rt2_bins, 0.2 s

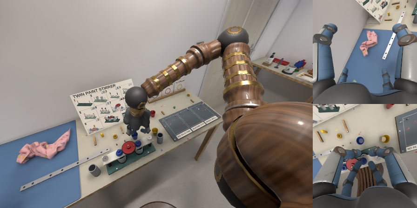R 512 -145 202, 27 -3 -96, -87 -44 -23, 39, tips 0 -29 179, 29 0 178, 0 29 179, -29 0 179. L 555 537 310, 66 -53 -54, -56 -82 12, 195, tips 0 110 179, 110 0 179, 0 -110 179, -110 0 179. Base. Camera 107 -37 754, 64 -35 -68, -48 -88 0

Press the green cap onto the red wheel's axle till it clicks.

0 143 96 133 135 123 104 204 128 128 128 128 128 128 128 128 128 128 128 128 128 128 128 128 128 128 0 128 128 128 128 128 128 128 128 128 128 128 128 128 128 128
